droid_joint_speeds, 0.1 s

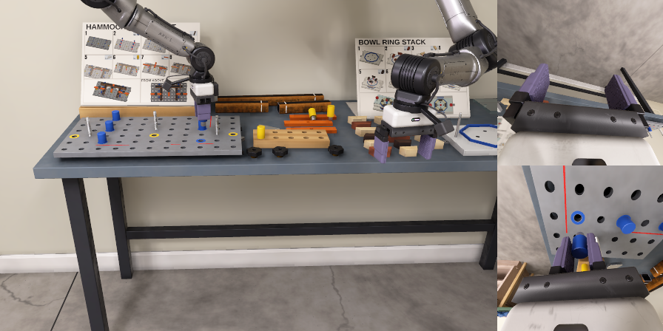R joints -26 72 -79 128 -19 -56 1, -58 -329 119, 0 0 -100, -99 -10 0, 24. L joints 35 17 -61 94 38 -97 59, 446 49 180, 0 0 -100, 0 -100 0, 94. Torso joints 613. Base. Camera 1278 -462 593, -88 18 -44, 20 98 0

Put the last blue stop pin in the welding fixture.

[0.08, -0.16, 0.04, -0.36, 0.09, 0.22, -0.05, 1.00, 0.00, 0.00, 0.00, -0.01, 0.00, 0.00, 0.00, 0.00, 0.000, 0.000, 0.000, 0.00]
